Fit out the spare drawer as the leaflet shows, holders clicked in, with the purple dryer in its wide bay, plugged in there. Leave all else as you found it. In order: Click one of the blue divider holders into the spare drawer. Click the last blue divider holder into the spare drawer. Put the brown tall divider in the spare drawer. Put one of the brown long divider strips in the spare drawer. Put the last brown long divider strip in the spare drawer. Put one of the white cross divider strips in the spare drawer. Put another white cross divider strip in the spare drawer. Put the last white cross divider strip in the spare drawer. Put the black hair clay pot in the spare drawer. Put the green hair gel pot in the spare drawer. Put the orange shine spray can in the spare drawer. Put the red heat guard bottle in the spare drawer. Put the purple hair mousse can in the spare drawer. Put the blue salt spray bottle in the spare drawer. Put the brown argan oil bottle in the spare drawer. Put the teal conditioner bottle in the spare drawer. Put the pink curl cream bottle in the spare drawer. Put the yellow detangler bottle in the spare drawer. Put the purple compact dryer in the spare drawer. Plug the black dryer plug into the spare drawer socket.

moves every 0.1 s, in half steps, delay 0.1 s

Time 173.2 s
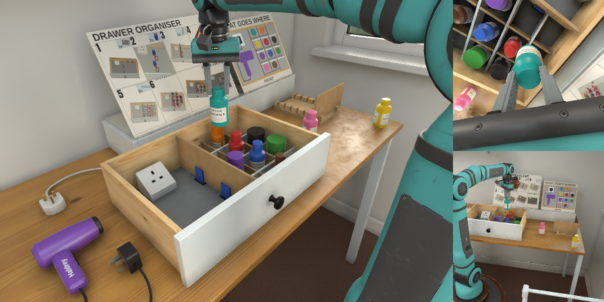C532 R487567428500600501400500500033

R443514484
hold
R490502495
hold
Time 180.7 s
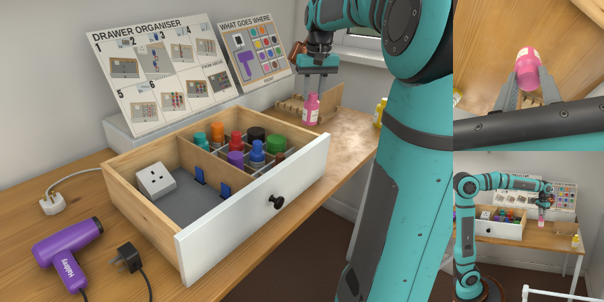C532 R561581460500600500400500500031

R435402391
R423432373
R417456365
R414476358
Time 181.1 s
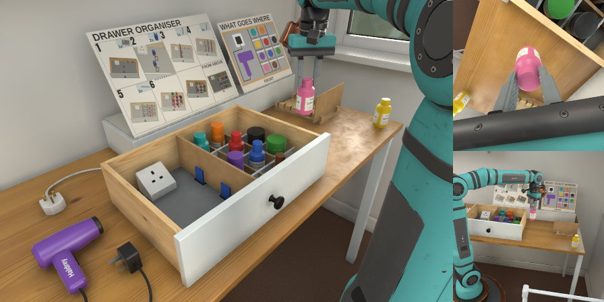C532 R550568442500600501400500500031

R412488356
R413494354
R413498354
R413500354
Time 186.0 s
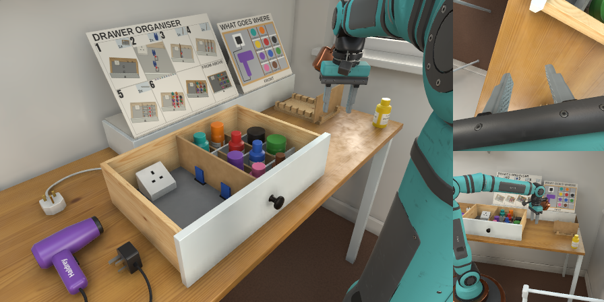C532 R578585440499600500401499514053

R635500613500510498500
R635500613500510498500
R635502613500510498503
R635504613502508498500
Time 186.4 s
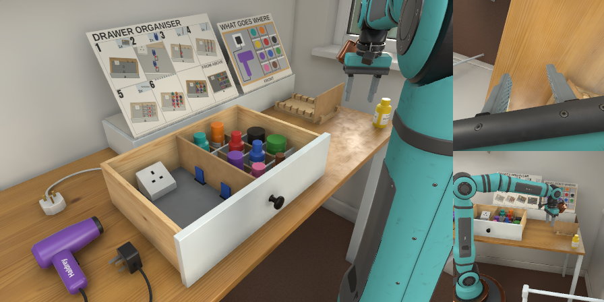C532 R600585458499600500402499519056

R633506612502510498500
R630512608500510498500
R620518601500508498500
R596528582500506498500
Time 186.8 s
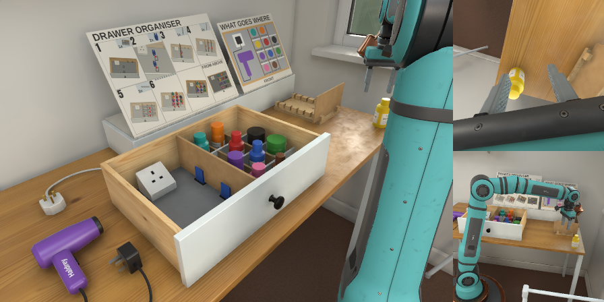C532 R620586475499600500403499525056

R568534557
R539528532
hold
hold
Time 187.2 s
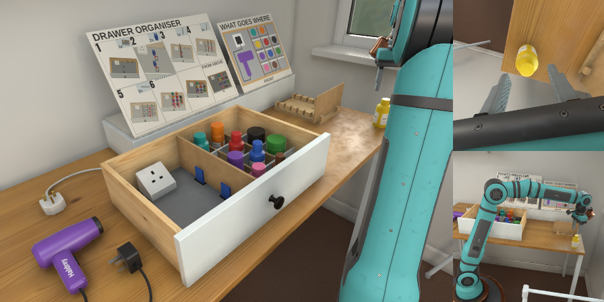C532 R631591485499600500404499527056

hold
hold
R498520498500500500493
R498542498
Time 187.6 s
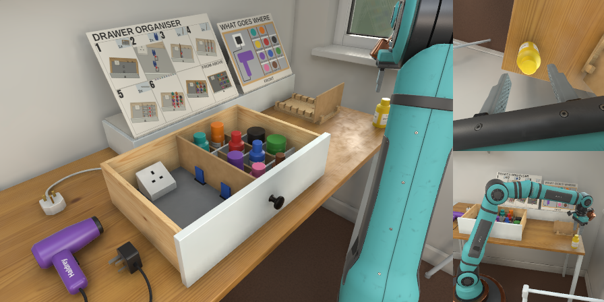C532 R632592485500600500404500527053

R498560498
R498562500
R498544498
R498524498502500500460
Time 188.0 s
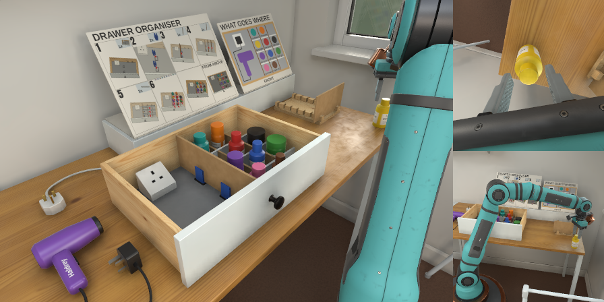C532 R632602485500600500404500527049

R498506498502500500460
R500500498500500500472
hold
R500496498
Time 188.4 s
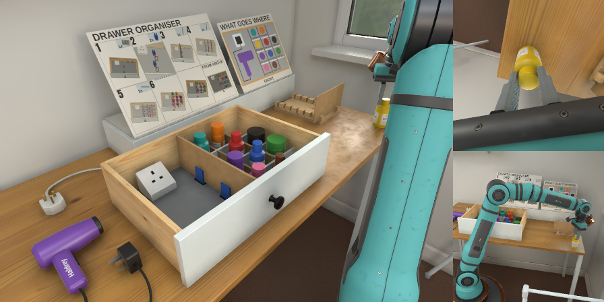C532 R632603485499600500404499527027

R498476498
R498448496
R491406493
R479374488
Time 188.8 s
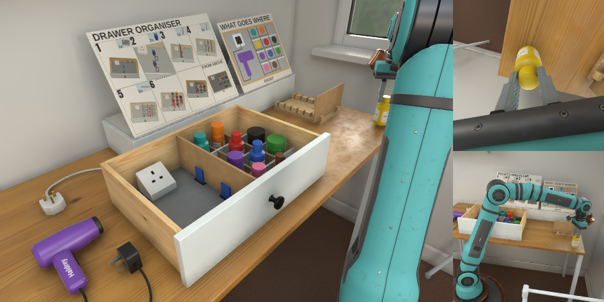C532 R632597485499600500404500527027

R456358475
R433358463
R407376448
R384402438
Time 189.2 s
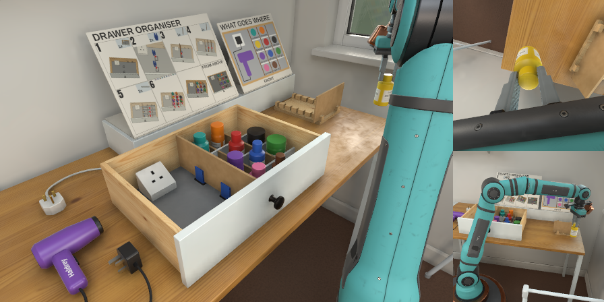C532 R623576481500600500404500527027

R367432428
R357456423
R354476419500500500500
R350488418
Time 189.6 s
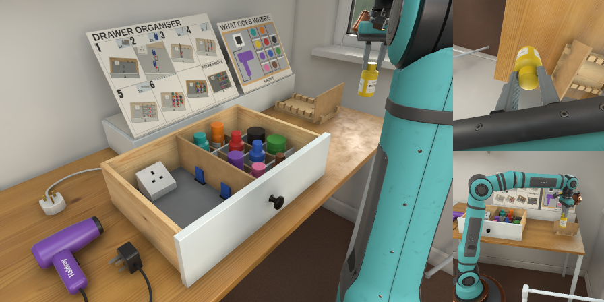C532 R602567470500600500404500526027

R348494418
R348496418
R348498418
R350498418
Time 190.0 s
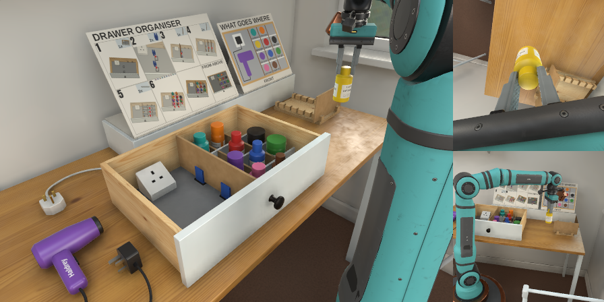C532 R578567458501600500404501526027

R348498418
R348498418
R348498418
R350498418
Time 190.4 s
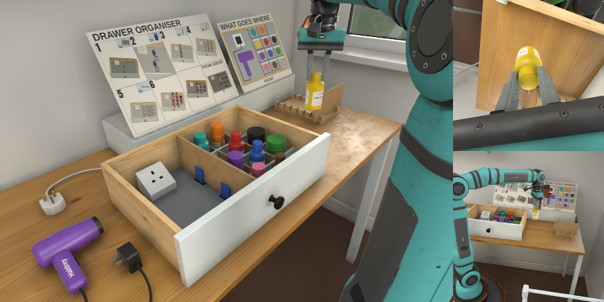C532 R554567445501600500404501526027

R350498418
R350498418
R348498418
R348498418
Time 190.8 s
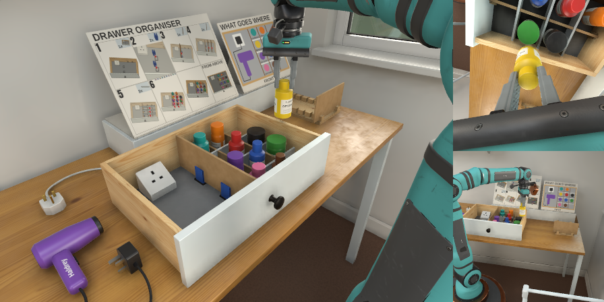C532 R530567433501600500404501526027

R348500418
R350500418
R351504420
R359506423
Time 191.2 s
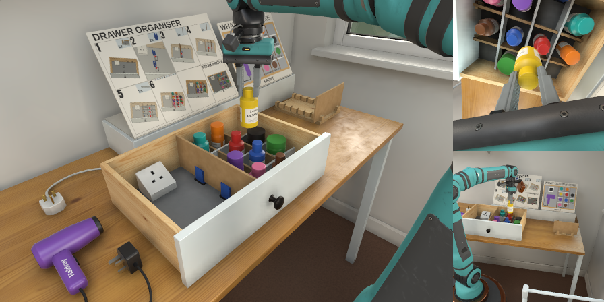C532 R506567421501600500404501526027

R384512436
R414516453
R449514471
R473508485500500502500
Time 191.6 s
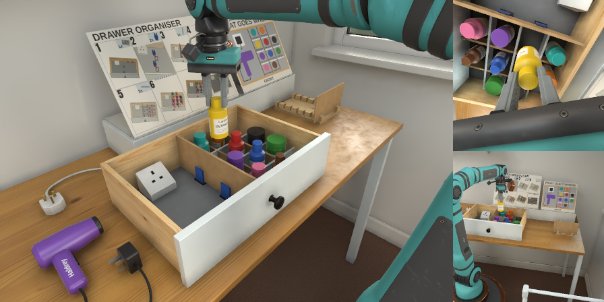C532 R491569413501600500404501526027

hold
hold
hold
hold
hold
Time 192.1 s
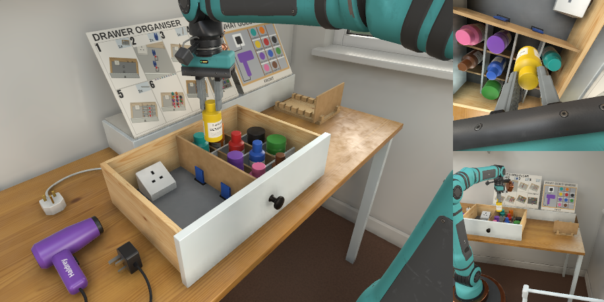C532 R489570412500600500404500526027

hold
R502498500
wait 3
R502524498
R502552500
R502592500
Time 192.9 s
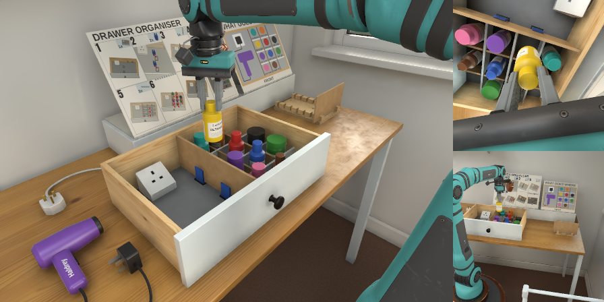C532 R489572412500600500404500526027

R502616502
R502622500
R502614498
R502588498
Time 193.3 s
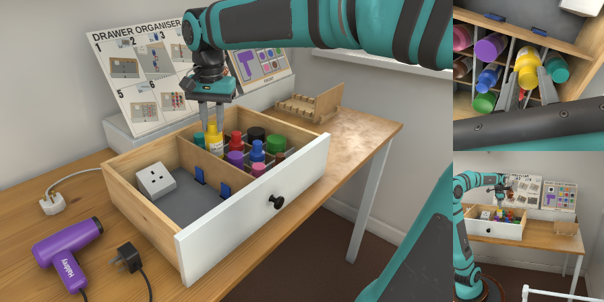C532 R489589413500600500404500526027

R502564498
R502536498
R502518498500500500510
R500504498500500500509
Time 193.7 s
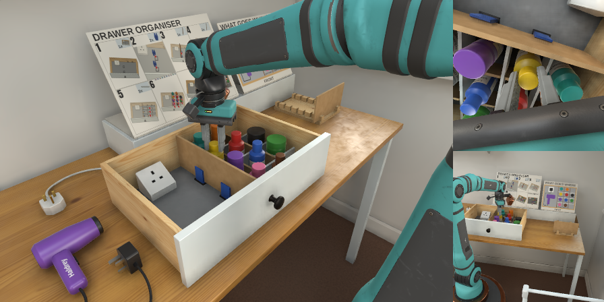C532 R490600413500600500404500526027

hold
hold
hold
hold
R498474496
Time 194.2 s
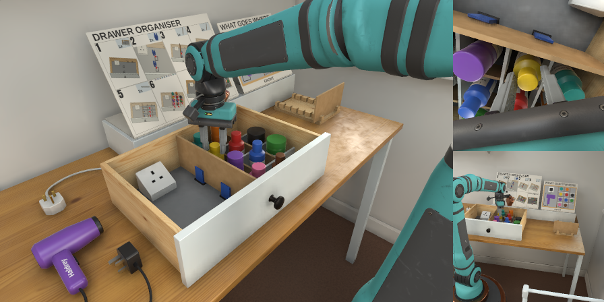C532 R490600413500600500404500526036

R489448489500500500504
R459426466502504500500
R426422438502508500511
R396434415504516498500
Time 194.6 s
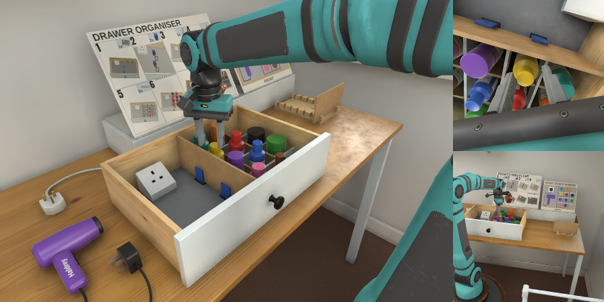C532 R484591409500600501404500528050

R378452399504524496508
R368472394504526496500
R363486389504526496507
R361492387504526498500
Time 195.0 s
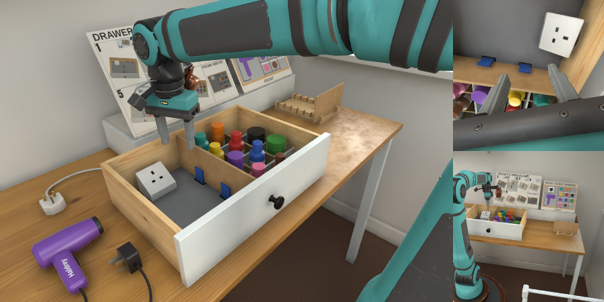C532 R464585394503600504408501540065

R361496385504526498508
R361500385504526500500
R361502385504526500510
R363510387504528498500
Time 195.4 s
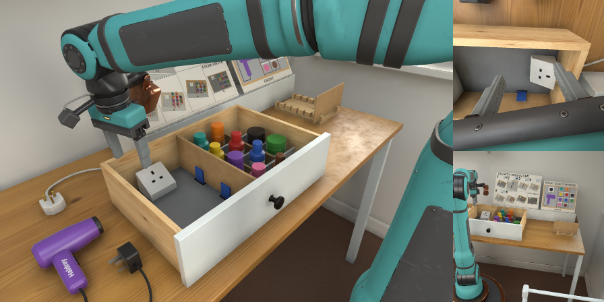C532 R442585376505600506415501553083

R365520389504528498503
R374542396504524498500
R389560408502518500500
R422572434
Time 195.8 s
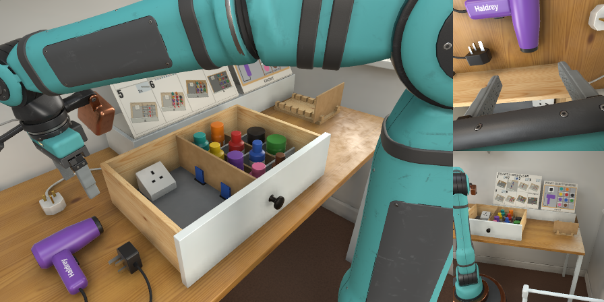C532 R422590360507599509423500564086

R454572459
R480552480
R493528491
hold
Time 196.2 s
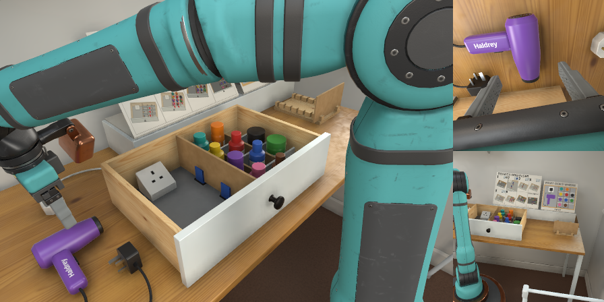C532 R416599356507599508424500565086

hold
hold
hold
R504522500500504500497
R508546503500508500495
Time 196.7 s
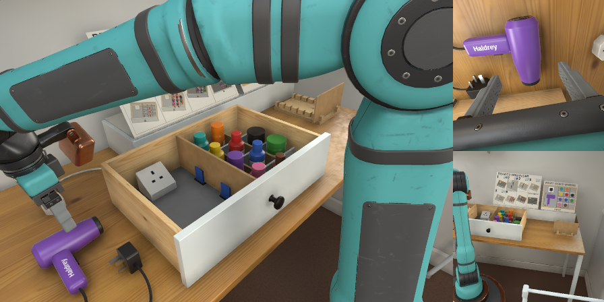C532 R415600355507599508424500565085

R510572503500512500500
R510584503500514500500
R508582501
R506570501
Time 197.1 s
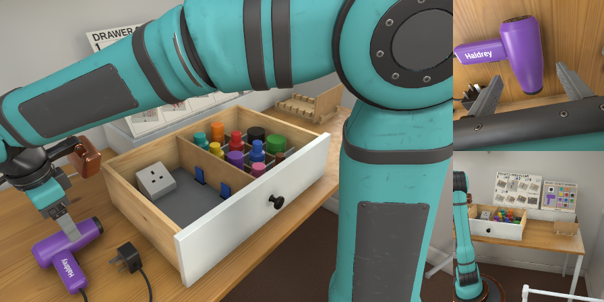C532 R417611356507599507428500570081

R504546500
R502524500
hold
hold
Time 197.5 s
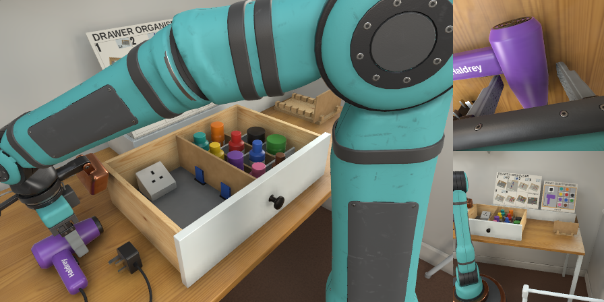C532 R417619356508599507429500571081

hold
R502498498500500500460
R502498498500500500460
R502498498500500500460
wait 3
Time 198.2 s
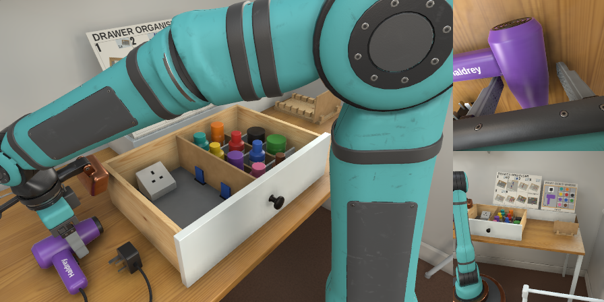C532 R417619356508599507429500571071

R502496500502500500460
R502496500502500500460
R502496500500500500490
R502496500500500502490
R502484498500500502490
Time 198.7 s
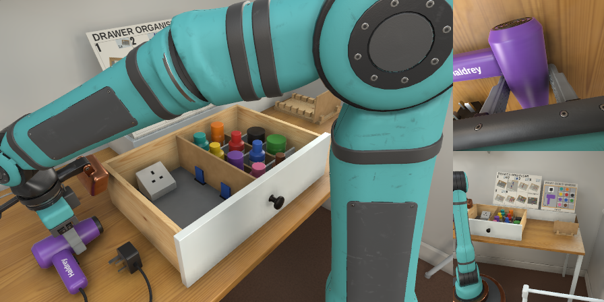C532 R417619356508599507429500571055

R502464498
R506430501
R512398503
R525374509
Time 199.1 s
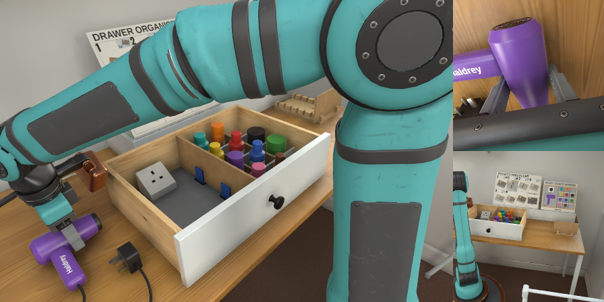C532 R417613356507599508429500571055

R540364518
R561372528
R580388538
R600410548
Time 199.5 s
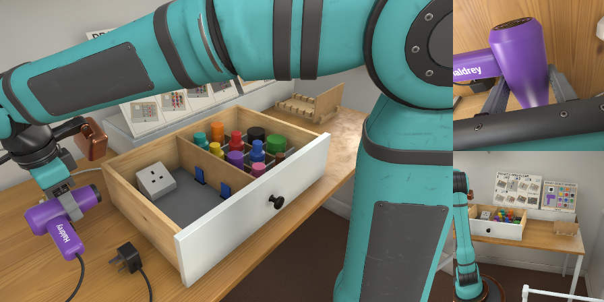C532 R423594360507599507429500571055

R613430556
R624452561
R628470564
R632484564
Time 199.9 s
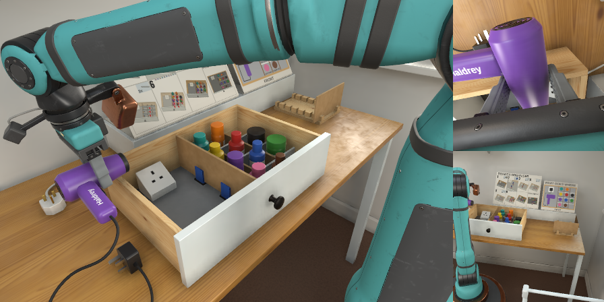C532 R441583368507600507429500571055

R632492564
R621496557
R600498547
R571498533
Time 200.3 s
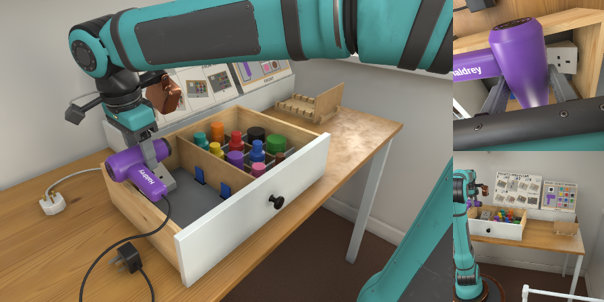C532 R460582378506600507429500571055

R540498518
R519498508
hold
hold
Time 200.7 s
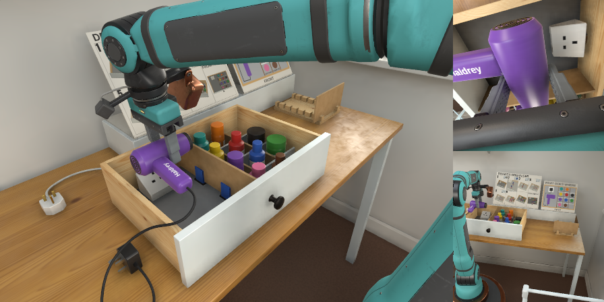C532 R467582381507599507429500571055

hold
hold
hold
R502520498
R502546498
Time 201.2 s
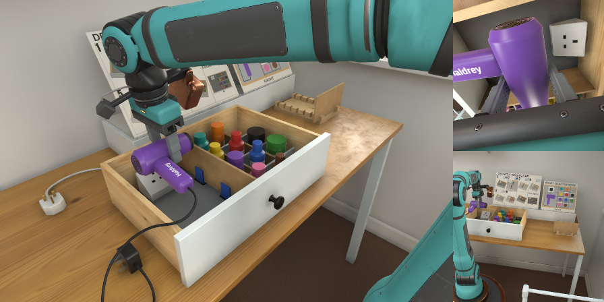C532 R467582381507599507429500571055

R502578498
R500598498
R502610498
R502614498
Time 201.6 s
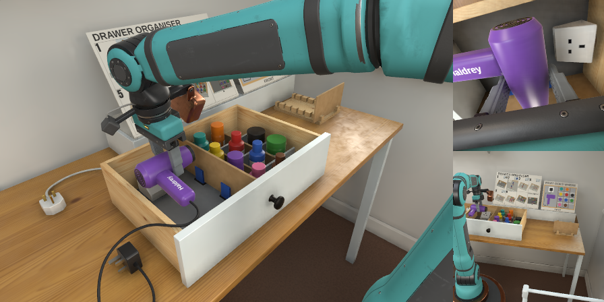C532 R467595381507599507429500571055

R502602498
R502586498
R502566498
R502550498
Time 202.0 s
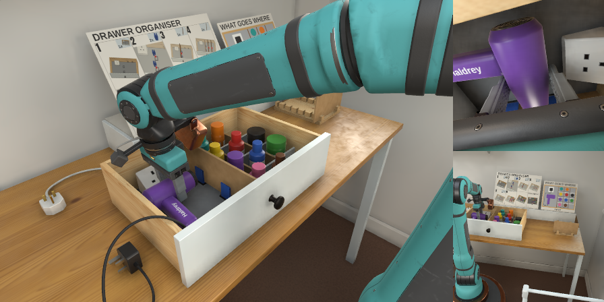C532 R467611381507599507429500571055

R502530498
R500514498500500500517
hold
R502500498
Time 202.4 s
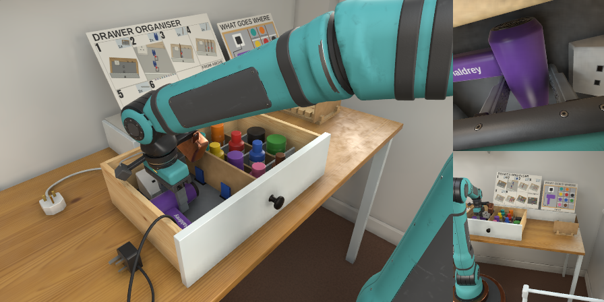C532 R467616381507599507429500571071

hold
hold
hold
R502472498
R500442498
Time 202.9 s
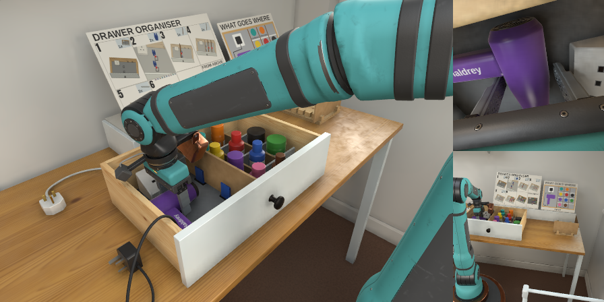C532 R467616381507599507429500571072

R497398490
R490366477
R479356448498502504500
R466364416493502507500
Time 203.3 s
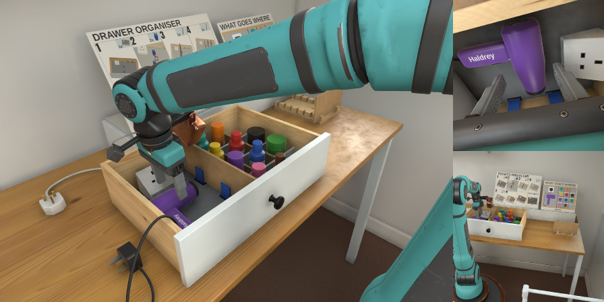C532 R466598378507599507430500571072

R452404382489502511500
R440450359487502513497
R441508355487502513497
R445552368487500511500
